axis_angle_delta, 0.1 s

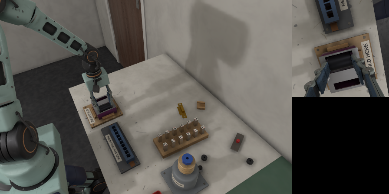R 309 274 82, 1 0 -100, -100 -9 -1, 54. Base. Camera 275 -428 779, 23 66 -71, 92 -39 -6

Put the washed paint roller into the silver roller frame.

position: 0.0 0.0 -0.5; rotation: 0.67 -0.59 -0.44 0.1; gripper: 4.5
base: 0.0 0.0 0.0
